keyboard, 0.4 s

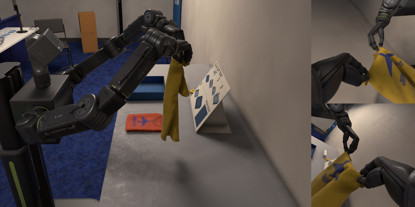R 98 321 969, 30 87 40, 50 -50 71, 0, tips 15 35 104, 18 49 107, 4 46 106, -11 38 102, -23 40 91. L 93 321 1109, 32 87 -37, -57 49 66, 0, tips 13 -32 104, 19 -43 106, 2 -41 106, -11 -38 102, -23 -40 92. Base. Camera 808, 0 46 89, 100 -1 0

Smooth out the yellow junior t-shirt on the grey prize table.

B 7 -46 0.0
